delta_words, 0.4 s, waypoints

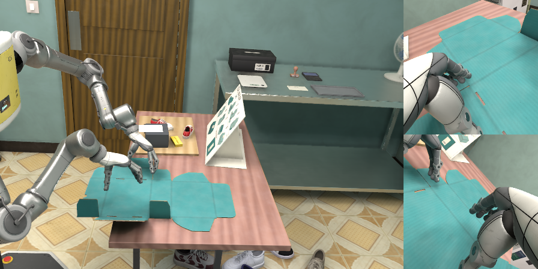R -228 815 1179, 14 99 0, 90 -13 40, 104, tips 9 -9 133, 25 110 136, 7 112 136, -11 113 132. L -195 871 1376, -13 93 -35, -99 -9 14, 104, tips 9 10 133, 25 -113 135, 6 -113 136, -11 -113 131. Base. Camera 922, 4 45 89, 100 -8 0

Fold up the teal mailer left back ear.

R down 79 away 4 tipnear 1 ccw 5 tipleft 8 close 1t500499500i500503499m500501500r500501500 L right 20 down 1 away 59 tipnear 12 ccw 9 tipleft 6t500500500i500500500m500500500 B500500500
